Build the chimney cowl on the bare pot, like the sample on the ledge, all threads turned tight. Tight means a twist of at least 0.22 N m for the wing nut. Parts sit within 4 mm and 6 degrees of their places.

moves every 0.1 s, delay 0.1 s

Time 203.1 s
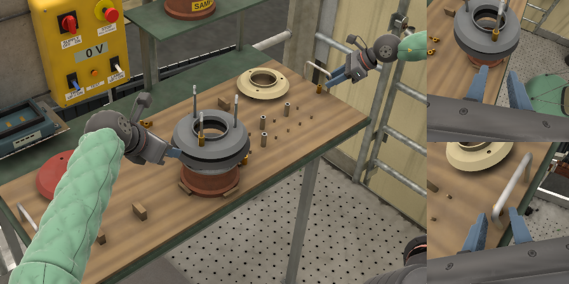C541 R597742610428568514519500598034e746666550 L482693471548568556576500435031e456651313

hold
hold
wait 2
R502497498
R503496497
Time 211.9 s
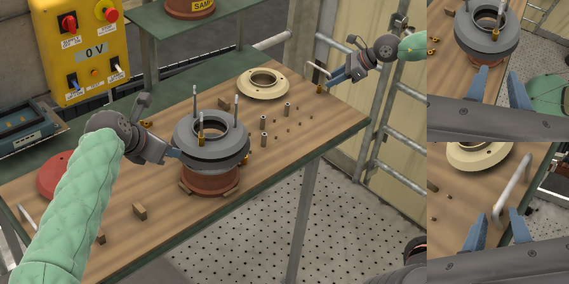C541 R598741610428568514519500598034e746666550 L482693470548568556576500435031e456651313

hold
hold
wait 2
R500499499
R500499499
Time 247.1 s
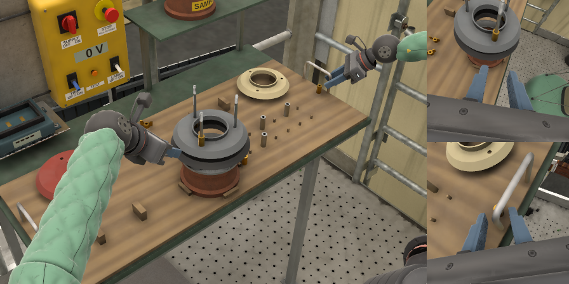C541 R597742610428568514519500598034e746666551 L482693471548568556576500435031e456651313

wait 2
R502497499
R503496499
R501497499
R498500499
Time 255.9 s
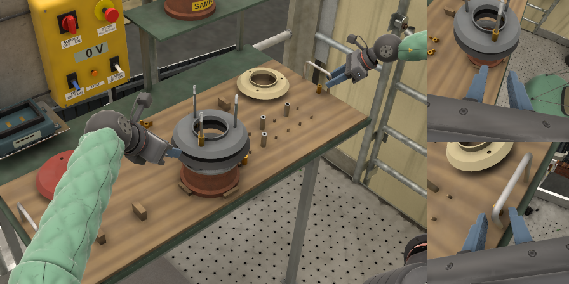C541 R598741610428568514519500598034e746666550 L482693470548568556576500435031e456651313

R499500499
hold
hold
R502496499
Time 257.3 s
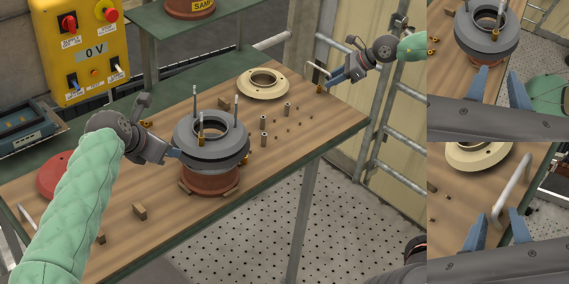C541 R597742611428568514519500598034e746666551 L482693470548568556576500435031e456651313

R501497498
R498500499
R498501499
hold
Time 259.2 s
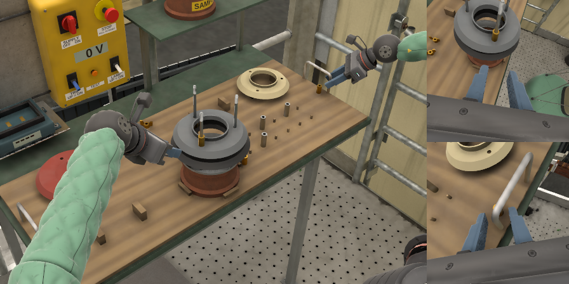C541 R597742610428568514519500598034e746666550 L482693471548568556576500435031e456651313

R498500499
R497500499
Re493496504
hold
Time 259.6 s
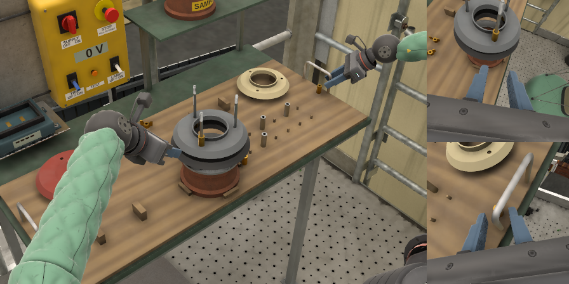C541 R597742610428568514519500598034e746666551 L482693471548568556576500435031e456651313

hold
R502497498
R503496498
R501497499
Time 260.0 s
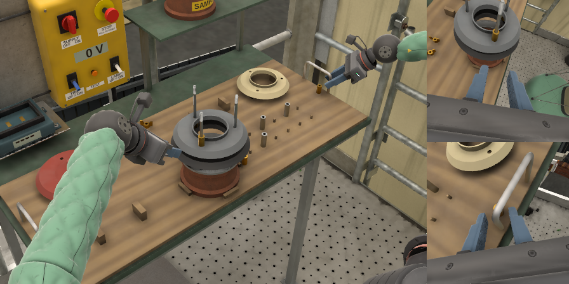C541 R597742610428568514519500598034e746665551 L482693471548568556576500435031e456651313

R498500499
hold
hold
hold
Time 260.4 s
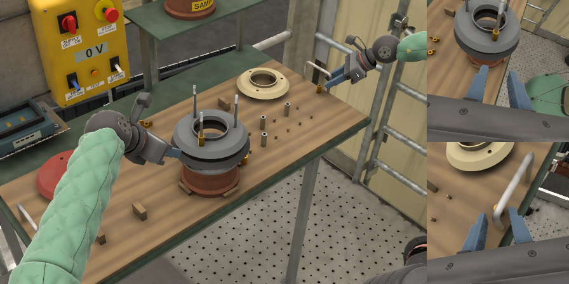C541 R597742610428568514519500598034e746665551 L482693471548568556576500435031e456651313

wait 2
R502497499
R503496499
R501497499
R498500499
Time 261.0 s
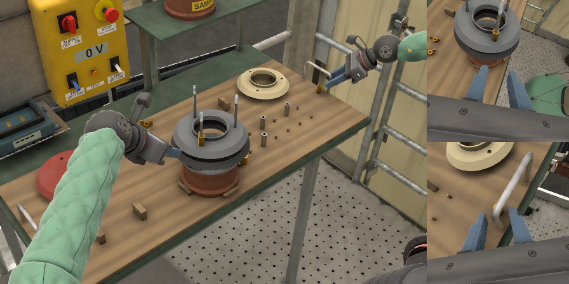C541 R598742610428568514519500598034e746666550 L482693471548568556576500435031e456651313

hold
hold
hold
R500498499
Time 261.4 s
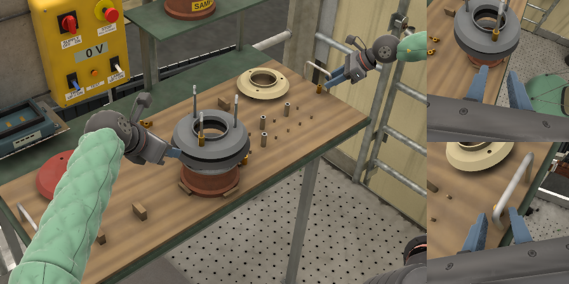C541 R597742610428568514519500598034e746666551 L482693471548568556576500435031e456651313

hold
R502497499
R503496499
R501497499
R498500499
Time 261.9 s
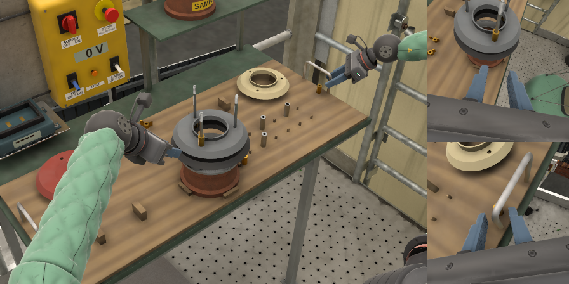C541 R597742610428568514519500598034e746666550 L482693471548568556576500435031e456651313

hold
hold
hold
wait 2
R502497499
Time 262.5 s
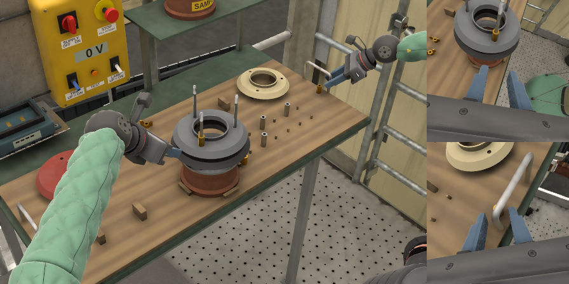C541 R597742610428568514519500598034e746666551 L482693471548568556576500435031e456651313

R503496499
R501498499
R498500499
hold
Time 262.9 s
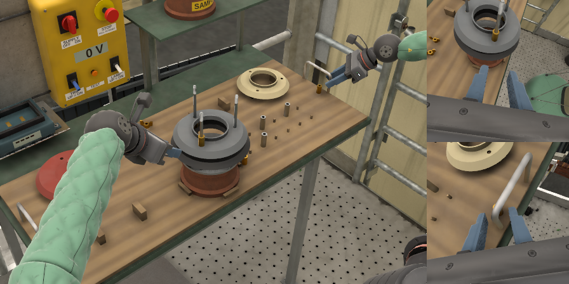C541 R597742610428568514519500598034e746666550 L482693470548568556576500435031e456651313

R499499499
hold
hold
R502497498
R503496498
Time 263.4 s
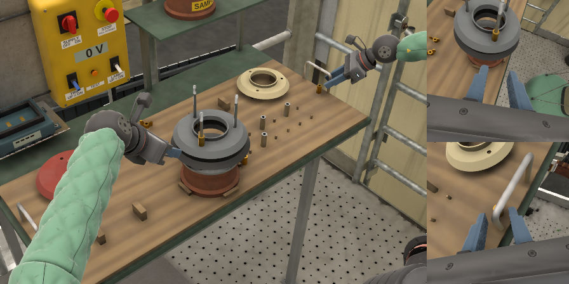C541 R597742610428568514519500598034e746666551 L482693471548568556576500435031e456651313

R501497499
R499500499
R498501499
hold
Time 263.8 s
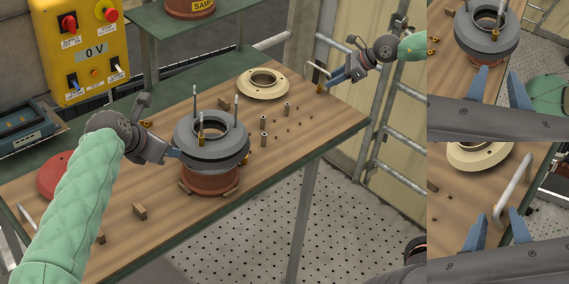C541 R597742610428568514519500598034e746666551 L482693470548568556576500435031e456651313

R500498499
hold
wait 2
R502497499
R503496498
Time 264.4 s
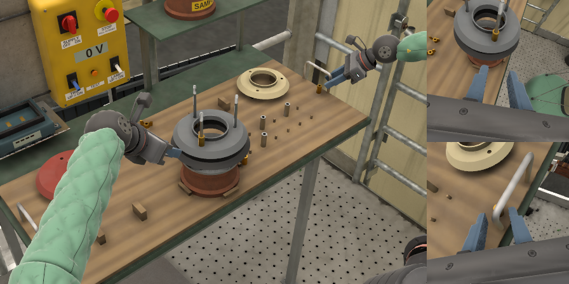C541 R597742610428568514519500598034e746666551 L482693470548568556576500435031e456651313

R501497498
R498500499
hold
hold
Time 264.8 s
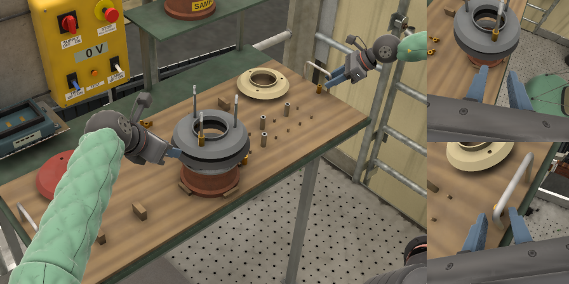C541 R597742610428568514519500598034e746666551 L482693470548568556576500435031e456651313

hold
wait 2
R502497499
R503495499
R501497499
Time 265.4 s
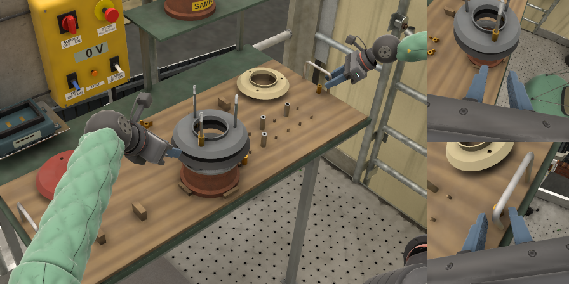C541 R597742610428568514519500598034e746666551 L482693470548568556576500435031e456651313

R498500499
hold
hold
hold
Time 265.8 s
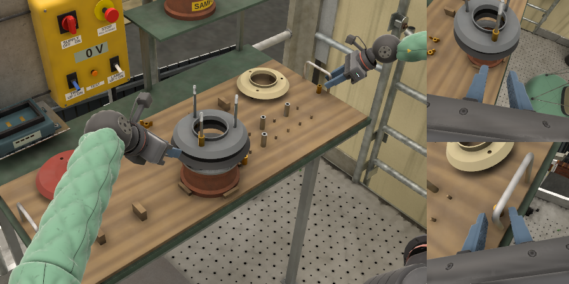C541 R597742610428568514519500598034e746666551 L482693470548568556576500435031e456651313

hold
hold
R502497499
R503496499
R501498499
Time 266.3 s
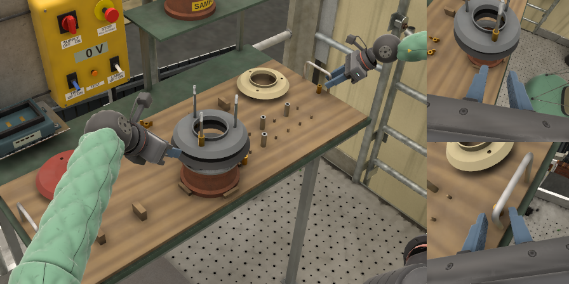C541 R597742610428568514519500598034e746666551 L482693471548568556576500435031e456651313

R498500499
R497501499
hold
hold
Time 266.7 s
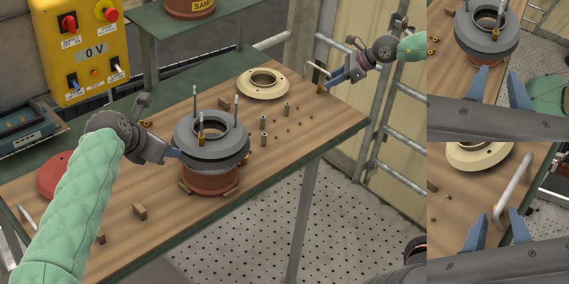C541 R597742610428568514519500598034e746666551 L482693471548568556576500435031e456651313

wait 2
R502496499
R503495499
R501497499
R498500499
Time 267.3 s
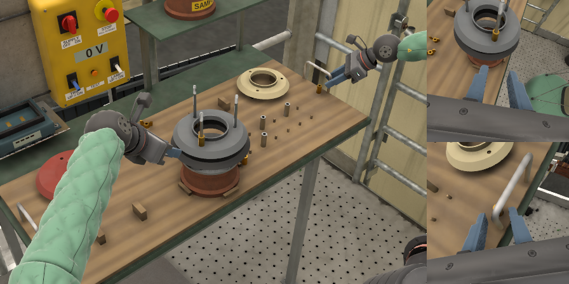C541 R597742610428568514519500598034e746666550 L482693471548568556576500435031e456651313

hold
hold
hold
hold
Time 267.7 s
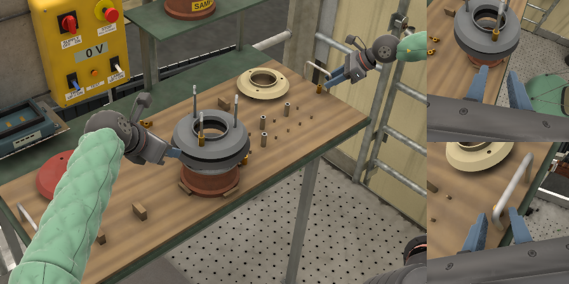C541 R597742610428568514519500598034e746666551 L482693471548568556576500435031e456651313

hold
R502497499
R503496498
R501498498
R498500499
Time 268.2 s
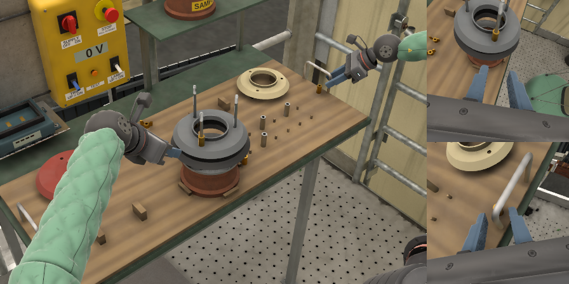C541 R597742610428568514519500598034e747666550 L482693471548568556576500435031e456651313

hold
hold
hold
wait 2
R502497499
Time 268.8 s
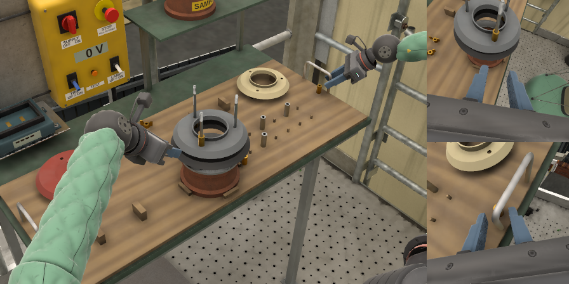C541 R597742610428568514519500598034e746666551 L482693471548568556576500435031e456651313

R503496500
R501498500
R498500500
hold
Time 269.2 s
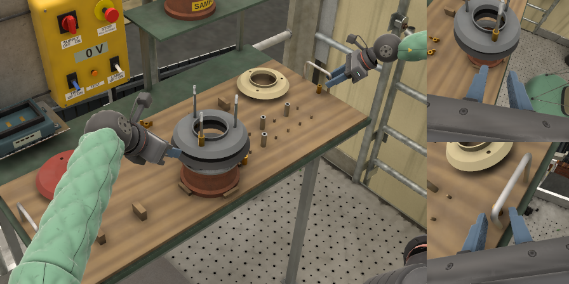C541 R598742610428568514519500598034e746666550 L482693470548568556576500435031e456651313

R499499499
hold
hold
R502496498
R503495497e496495502
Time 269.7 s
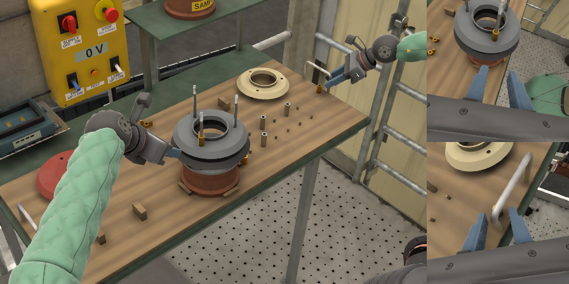C541 R597742610428568514519500598034e746666551 L482693471548568556576500435031e456651313

R501497498e495497503
R498500499e492500505
R498502499e492501505
Re493498504
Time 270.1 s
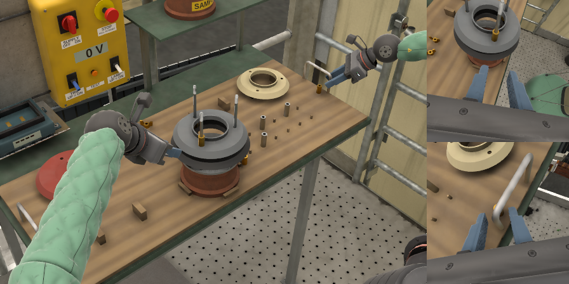C541 R597742610428568514519500598034e746666551 L482693470548568556576500435031e456651313

hold
hold
hold
hold
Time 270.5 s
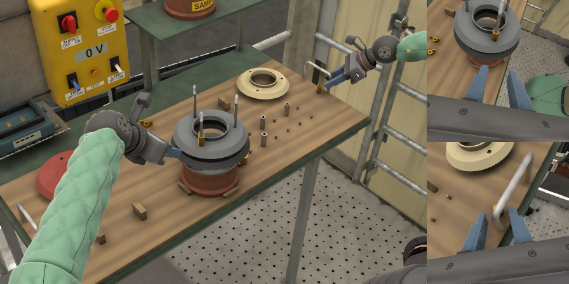C541 R597742610428568514519500598034e746665551 L482693471548568556576500435031e456651313

R502497499
R503495499
R501497499
R499500499
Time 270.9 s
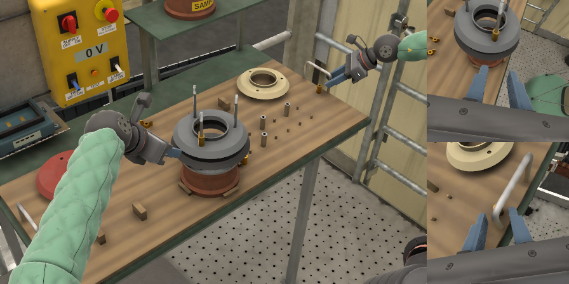C541 R597741610428568514519500598034e746665550 L482693471548568556576500435031e456651313

R498501499
hold
hold
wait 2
R502496499
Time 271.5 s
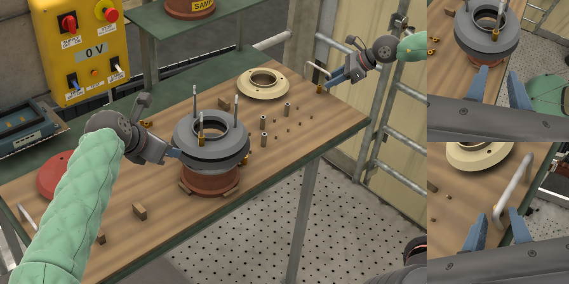C541 R597742610428568514519500598034e746665551 L482693471548568556576500435031e456651313

R503495498
R501498498
R498501499
hold
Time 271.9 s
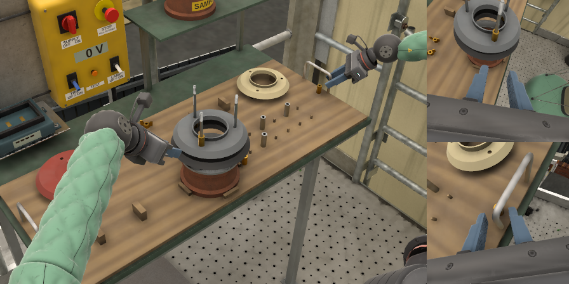C541 R597742610428568514519500598034e746665550 L482693470548568556576500435031e456651313

hold
hold
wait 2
R502496499
R503495499
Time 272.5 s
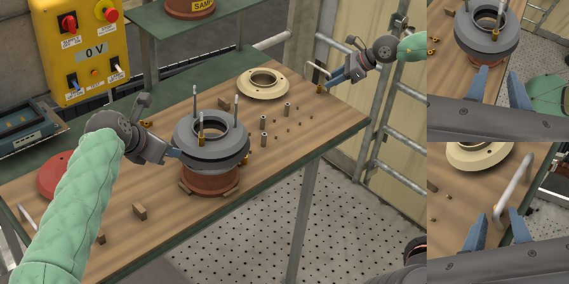C541 R597742610428568514519500598034e746665551 L482693470548568556576500435031e456651313

R501498499
R498501499
hold
hold
